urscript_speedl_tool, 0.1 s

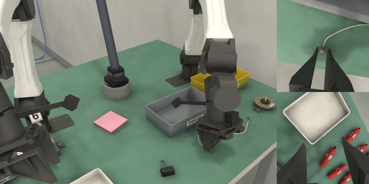R -171 414 371, 33 91 -25, 21 -33 -92, 75. L 188 522 546, 15 95 -28, 80 6 60, 19. Camera 537, 0 54 84, 100 1 0

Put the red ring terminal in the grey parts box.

speedl(in_tool([0.000, 0.000, 0.000, 0.00, 0.00, 0.00]), a=5) # right
rq_move(0) # right
speedl(in_tool([0.000, 0.000, 0.000, 0.00, 0.00, 0.00]), a=5) # left
rq_move(189) # left
